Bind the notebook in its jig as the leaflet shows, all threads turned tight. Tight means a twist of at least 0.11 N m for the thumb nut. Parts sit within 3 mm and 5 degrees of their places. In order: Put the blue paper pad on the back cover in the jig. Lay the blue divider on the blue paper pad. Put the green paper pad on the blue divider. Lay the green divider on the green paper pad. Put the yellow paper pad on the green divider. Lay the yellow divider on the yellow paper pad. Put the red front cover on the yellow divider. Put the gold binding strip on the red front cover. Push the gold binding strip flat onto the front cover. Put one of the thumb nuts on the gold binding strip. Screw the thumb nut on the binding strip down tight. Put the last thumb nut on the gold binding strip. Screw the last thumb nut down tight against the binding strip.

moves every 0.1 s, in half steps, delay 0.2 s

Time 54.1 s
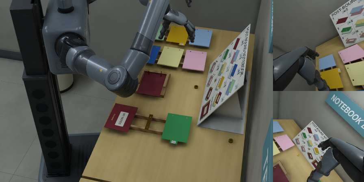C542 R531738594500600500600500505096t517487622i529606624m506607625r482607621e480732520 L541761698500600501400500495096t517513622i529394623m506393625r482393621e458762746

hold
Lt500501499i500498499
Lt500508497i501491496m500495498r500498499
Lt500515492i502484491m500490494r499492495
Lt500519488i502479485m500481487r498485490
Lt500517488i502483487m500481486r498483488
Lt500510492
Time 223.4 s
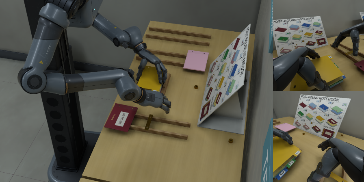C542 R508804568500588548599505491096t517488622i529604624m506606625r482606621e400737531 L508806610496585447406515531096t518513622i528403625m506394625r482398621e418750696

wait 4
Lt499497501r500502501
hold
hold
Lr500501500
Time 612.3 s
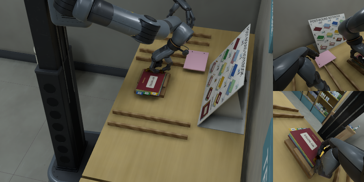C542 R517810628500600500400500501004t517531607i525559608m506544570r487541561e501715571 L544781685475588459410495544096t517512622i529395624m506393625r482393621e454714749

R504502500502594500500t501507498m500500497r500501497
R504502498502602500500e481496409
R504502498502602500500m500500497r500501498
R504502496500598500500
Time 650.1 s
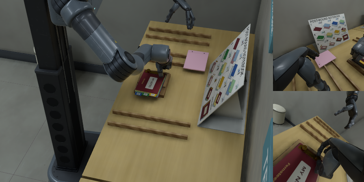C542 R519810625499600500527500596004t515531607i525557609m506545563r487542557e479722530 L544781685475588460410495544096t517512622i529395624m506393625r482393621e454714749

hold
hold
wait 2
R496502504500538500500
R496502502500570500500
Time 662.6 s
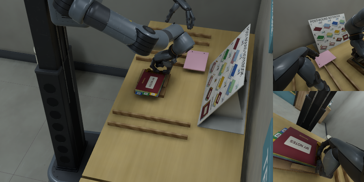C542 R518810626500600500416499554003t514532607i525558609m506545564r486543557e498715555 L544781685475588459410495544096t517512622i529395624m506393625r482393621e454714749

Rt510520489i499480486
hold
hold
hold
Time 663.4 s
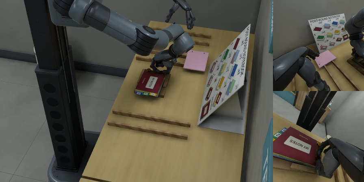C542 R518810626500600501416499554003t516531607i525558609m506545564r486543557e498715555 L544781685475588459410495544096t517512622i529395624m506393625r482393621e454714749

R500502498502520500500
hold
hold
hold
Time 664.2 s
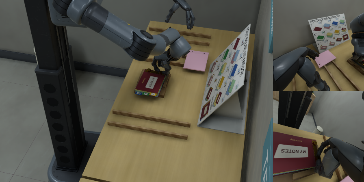C542 R519810626499600501440499580004t516531607i525558609m506545564r486543557e496714547 L544781685475588459410495544096t517512622i529395624m506393625r482393621e454714749

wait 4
R502502498500528500500
R502502496500552500500
R502502496500540498500e493486472
R500502498
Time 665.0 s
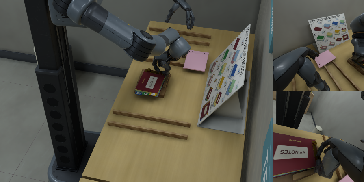C542 R519810626499600501452499588004t516531607i525558609m506545564r486543557e494713543 L544781685475588459410495544096t517512622i529395624m506393625r482393621e454714749

hold
hold
R500502498
hold
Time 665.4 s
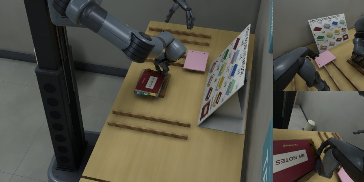C542 R519810626500600501462499593004t516531607i525558609m506545564r486543557e494712542 L544781685475588459410495544096t517512622i529395624m506393625r482393621e454714749

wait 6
R502504496500528500500
R504504494500554500500
R504504494500558500500e485494469
R502502494500534500500
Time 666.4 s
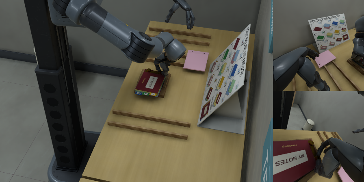C542 R519810626500600500475500597004t516532607i525558609m506545564r486543557e494710539 L544781685475588459410495544096t517512622i529395624m506393625r482393621e454714749

hold
hold
R502502498500502498500
hold
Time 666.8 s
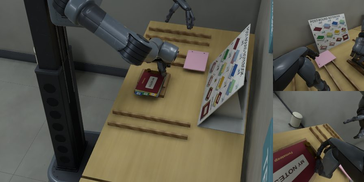C542 R519810626499600500495500600004t516532607i525558610m506545564r486543557e492710536 L544781685475588459410495544096t517512622i529395624m506393625r482393621e454714749

hold
hold
hold
hold
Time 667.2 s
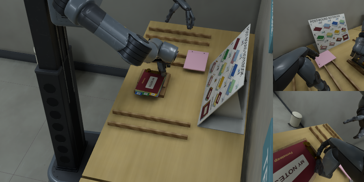C542 R519810626500600500496500600004t516532607i525558610m506545564r486543557e492710536 L544781685475588459410495544096t517512622i529395624m506393625r482393621e454714749

hold
Rt509520489i499480484
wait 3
R500504496500528500500e469528479
R500504498500554500500e427572461
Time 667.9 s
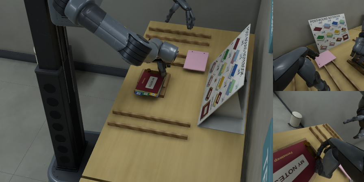C542 R519810626500600500496500600004t517531607i525558609m506545564r486543557e492710536 L544781685475588459410495544096t517512622i529395624m506393625r482393621e454714749

R498504496502556500500
R498504496502536500500
hold
hold
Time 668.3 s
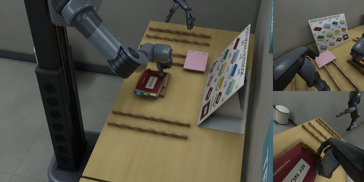C542 R520810625500600500525500597004t518531607i525558609m506545564r486543557e480721530 L544781685475588459410495544096t517512622i529395624m506393625r482393621e454714749

hold
hold
hold
hold
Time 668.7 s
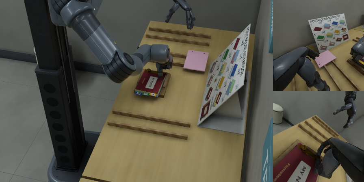C542 R520810625500600500530500595004t518531607i525558609m506545564r486543557e478724530 L544781685475588459410495544096t517512622i529395624m506393625r482393621e454714749

hold
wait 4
R496504500500538500500
R496504500500572500500
R496502498502554500500
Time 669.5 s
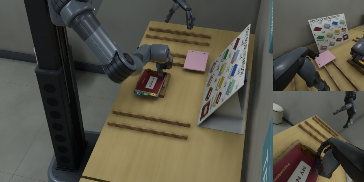C542 R520810625500600501530500595004t518531607i525558609m506545564r486543557e478724530 L544781685475588459410495544096t517512622i529395624m506393625r482393621e454714749

R496502498500520500500
hold
R496504500500502500500
hold
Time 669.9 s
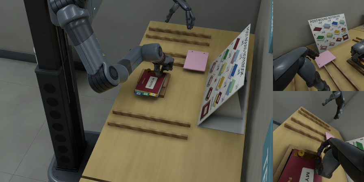C542 R520810624499600500561500580004t517531607i525558609m506545564r486543557e463736531 L544781685475588459410495544096t517512622i529395624m506393625r482393621e454714749

hold
R496502500500502500500
hold
hold
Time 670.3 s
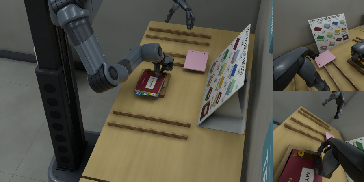C542 R520810624500600500561500579004t517531607i525558609m506545564r486543557e463737531 L544781685475588460410495544096t517512622i529395624m506393625r482393621e454714749

hold
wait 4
R494504502500540500500
R494502500500572500500
R494502500500554500500
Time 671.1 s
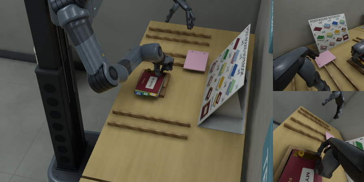C542 R520810624500600500564500577004t518531607i525558609m506545564r486543557e463737531 L544781685475588459410495544096t517512622i529395624m506393625r482393621e454714749

R496502502500520498500
R496502500
hold
hold
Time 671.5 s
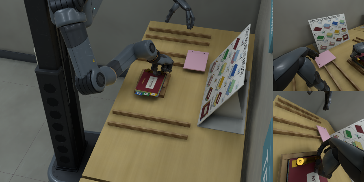C542 R520810623500600500584500554004t518531607i525558609m506545564r486543557e450746537 L544781685475588459410495544096t517512622i529395624m506393625r482393621e454714749

R496502500500502500500
Rt507520490i499480485
hold
hold
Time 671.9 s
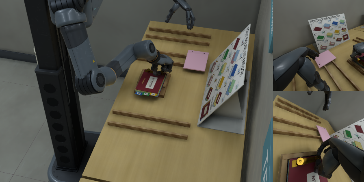C542 R520810623500600501585500553004t518531607i525558609m506545564r486543557e450746537 L544781685475588459410495544096t517512622i529395624m506393625r482393621e454714749

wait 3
Rt506517492i499482488
Rt502508497i499492495
Rt500499500i500501500
hold
Rt500497500i500502500
Ri500502500
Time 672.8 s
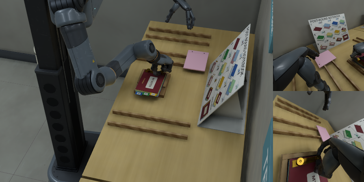C542 R520810623500600501585500553005t517531607i525559609m506545564r486543557e450746537 L544781685475588459410495544096t517512622i529395624m506393625r482393621e454714749

Rt500495500i500505500m500500501
Rt500493500i501510499m500499505r500498504
Rt500496500m500500506r500499505
Ri500504500m500500506r500499505
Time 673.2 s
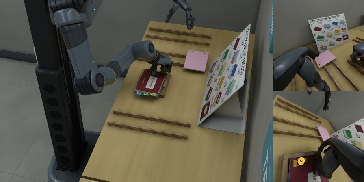C542 R520810623500600500585500553013t517525607i526565609m506544565r486543558e450747537 L544781685475588459410495544096t517512622i529395624m506393625r482393621e454714749

Rm500500506r500499505
Rm500499505r500499505
Rr500499504
hold
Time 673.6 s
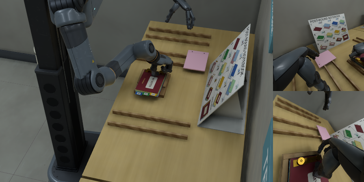C542 R520810623500600501585500553017t517523607i526569609m506544573r487541565e450747537 L544781685475588459410495544096t517512622i529395624m506393625r482393621e454714749

hold
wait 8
R500500502500472500500
R502500502500442500500
R504500502500422500500
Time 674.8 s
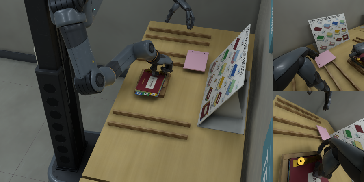C542 R519810624500600500580500560016t517524607i526569609m506543574r487540567e452745536 L544781685475588459410495544096t517512622i529395624m506393625r482393621e454714749

R502500502500410502500
R504498498498416502500
R506498498498430500500e623384516
R504498498500438502500e601402534
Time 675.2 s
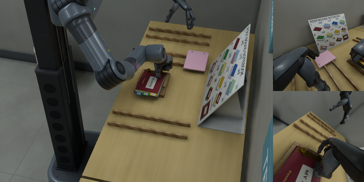C542 R519810625500600500537500593016t517524607i526569609m506543574r487540567e470731530 L544781685475588460410495544096t517512622i529395624m506393625r482393621e454714749

R502498498498438502500e572434542
R498498500498434500500
R496498504500430502500
R496498506500430504500
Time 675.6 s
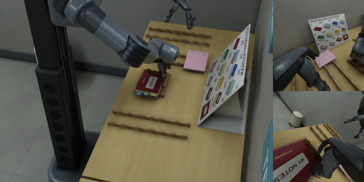C542 R520811625501600499489501599016t517524607i526569609m506543574r487540567e491712536 L544781685475588459410495544096t517512622i529395624m506393625r482393621e454714749

R496498504500432502500
R496498502500444502500
R496500500500472502500i500499499
R498500500
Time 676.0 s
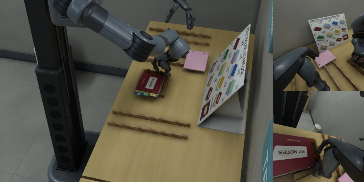C542 R519810626500600501441500581017t517524607i526570609m506543574r487540567e495713545 L544781685475588459410495544096t517512622i529395624m506393625r482393621e454714749

hold
R500500498500500500500
R502500500
hold
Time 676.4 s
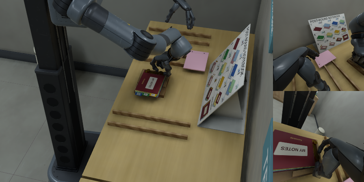C542 R519810626500600501436499576016t517524607i526569608m506543574r487540567e496714548 L544781685475588460410495544096t517512622i529395624m506393625r482393621e454714749

hold
hold
hold
hold
hold
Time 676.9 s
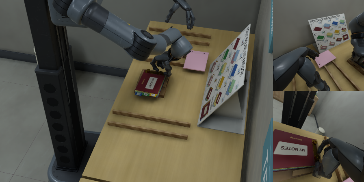C542 R519810626500600501436499576016t517524607i526569608m506543574r487540567e496714548 L544781685475588459410495544096t517512622i529395624m506393625r482393621e454714749

hold
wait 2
R496498496t500505500i500496500
R494498494t501504499i500496499r500500499
R496500494t500501500i500499500r500500501
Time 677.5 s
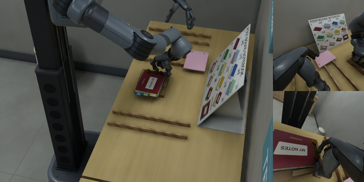C542 R519810626500600501436499576016t517524607i526569608m506543574r487540567e496714548 L544781685475588459410495544096t517512622i529395624m506393625r482393621e454714749

Rt500502501i500496501r500500501
hold
Rt500503500i500496500
Rt500503500i500495500r500500499
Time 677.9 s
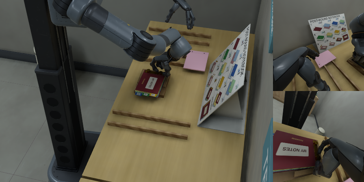C542 R518810625500600501436499576011t518527607i526565609m506543574r487540567e496714547 L544781685475588459410495544096t517512622i529395624m506393625r482393621e454714749

Rt500503500i500495500
Rt500503500i500495500
Rt501504498i500495497
Rt501511494i499489492m500500497r500500497
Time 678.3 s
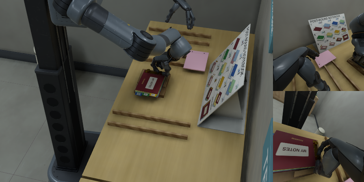C542 R518810625500600501436499576005t517530608i525559610m506543574r487540566e496714547 L544781685475588459410495544096t517512622i529395624m506393625r482393621e454714749

Rt503519490i499483488
Ri499483488m500500497r500500497
R500500500500506500500t503520490i498481488m500500497r500500497
R502500500500542500500m500500497r500500497e493486470
R504500498500574498500t504520490m500500497r500500497
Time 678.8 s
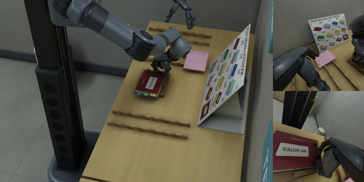C542 R518810625500600501437499578003t517531607i525558609m506544571r487540563e496714547 L544781685475588459410495544096t517512622i529395624m506393625r482393621e454714749

R504500498500554498500m500500497r500500497
R504500498502520500500
Rt509520489i499481486m500500497r500501498
hold
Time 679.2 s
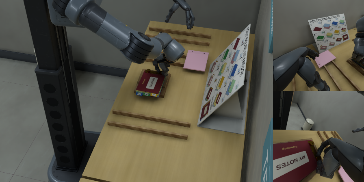C542 R518810625500600501468499595002t512532607i525558609m506544567r487540559e494711540 L543781685476588460410495544096t517512622i529395624m506393625r482393621e454714749

hold
Rm500501498r500501499
hold
hold
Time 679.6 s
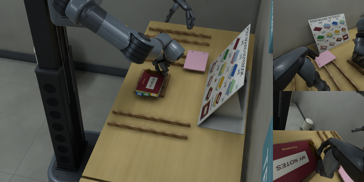C542 R518810625500600501469499595002t512532607i525558609m506544564r487542557e494711540 L544781685475588459410495544096t517512622i529395624m506393625r482393621e454714749

hold
hold
Rt511520489r500501499
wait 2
Rt506512495i499488493
Rt500501500i500499500
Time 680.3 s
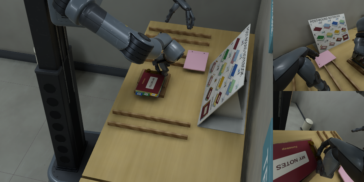C542 R518810625500600501468499595003t512532607i525558609m506545563r486543556e494711540 L544781685475588459410495544096t517512622i529395624m506393625r482393621e454714749

Rt500499500i500501500r500499501
Rt500498500i500502500
Rt500497500i500502500
Rt500497500i500502500
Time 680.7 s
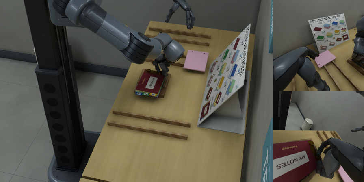C542 R518810625500600501469499595005t512531607i525560610m506545563r486542557e494711540 L544781685475588459410495544096t517512622i529395624m506393625r482393621e454714749

Rt502493500i501509499m500499504r500499503
Rt503493501i501511499m500500506r500499505
Rt504495500i501508499m500501507r500498506
Ri500502500m500500506r500499506
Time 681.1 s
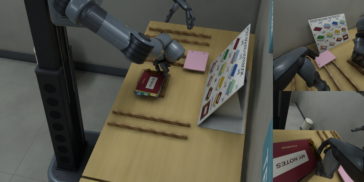C542 R519810625500600501469499595014t514525608i526568609m506544567r487541560e494711540 L544781685475588459410495544096t517512622i529395624m506393625r482393621e454714749

Ri500499500m500500505
Rt501500500m500499504r500500503
Ri500499500
hold
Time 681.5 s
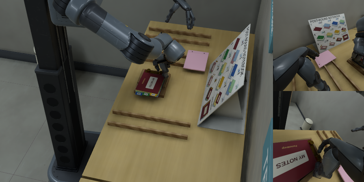C542 R519810625500600501469499595018t516523607i526570609m506544573r487540565e494711540 L544781685475588459410495544096t517512622i529395624m506393625r482393621e454714749

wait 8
R500500502500488500500t500501500
R498498502500476500500
R498498504498466500500
R498500504498458500500
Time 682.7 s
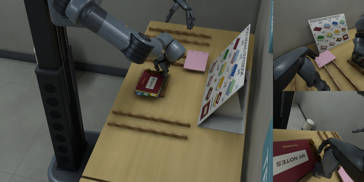C542 R519810625500600501463499593017t517523608i526569609m506544575r487540566e494712540 L544781685475588460410495544096t517512622i529395624m506393625r482393621e454714749

R500500504500462500500
R500500502500472502500
R500500500500484500500
Re506494508
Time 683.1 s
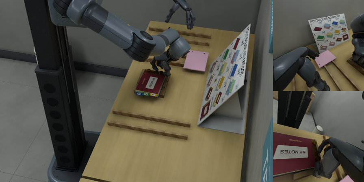C542 R519810626500600501439499579016t517524608i526569609m506544575r487540566e496714546 L544781685475588459410495544096t517512622i529395624m506393625r482393621e454714749

hold
hold
hold
hold
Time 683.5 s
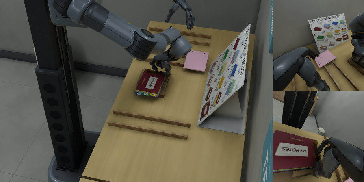C542 R519810626500600501435499576016t517524608i526569609m506544575r487540566e497713548 L544781685475588459410495544096t517512622i529395624m506393625r482393621e454714749

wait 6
Rt500504500i499495500
R500500498t501504499i500496499m500500499r500500499
Rt500501500i500499500m500501500r500500501
Rt500502500i499496500
Rm500500501r500500501
Rt500503500
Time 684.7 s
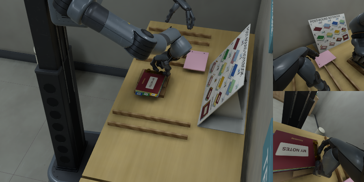C542 R519810625500600501435499576011t517527607i526566608m506544574r487540566e497713548 L544781685475588459410495544096t517512622i529395624m506393625r482393621e454714749

Rt500503500i500495500
Rt500503500
Rt500498500i500495500
Rt501502498i500497498m500500499r500500499
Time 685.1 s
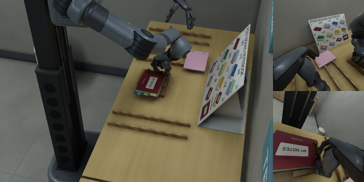C542 R519810626500600501435499576007t517529608i525561609m506544575r487540567e497713548 L544781685475588459410495544096t517512622i529395624m506393625r482393621e454714749

Rt501511495i499490494m500500497r500500497
Rt503519491i499485489
Rt503519491i499483489m500500497r500500497
R500500500500506500500t503520490i499481488m500500497r500500497
R502502498500542500500m500500497r500500497
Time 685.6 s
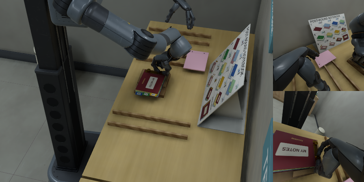C542 R518810626500600501436499576004t517531607i525558608m506544572r487540564e497713548 L544781685475588459410495544096t517512622i529395624m506393625r482393621e454714749

R506502498500574500500m500500497r500500497
R504502498500556500500m500500497r500500497
hold
R506502500t509520490m500500497r500501497
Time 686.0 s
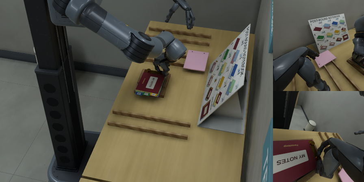C542 R518810625500600500467500594003t512532607i525558609m506544568r487540560e494712540 L543781685476588460410495544096t517512622i529395624m506393625r482393621e454714749

hold
Rm500500497
Rm500501498r500501499
hold
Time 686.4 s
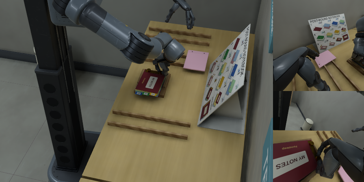C542 R518810626500600500468500595003t512532607i525558609m506544565r487541558e494711540 L544781685476588459410495544096t517512622i529395624m506393625r482393621e454714749

hold
hold
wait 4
R508504498500530498500t510520489i498481486r500501499e500486488
R510504498500554498500e489488472
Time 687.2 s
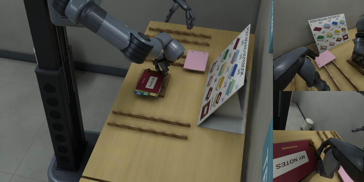C542 R518810626500600500468500595003t512532607i525558609m506545564r487542557e494711540 L544781685476588459410495544096t517512622i529395624m506393625r482393621e454714749

R508502498502540500500
R508502498502516500500
hold
hold
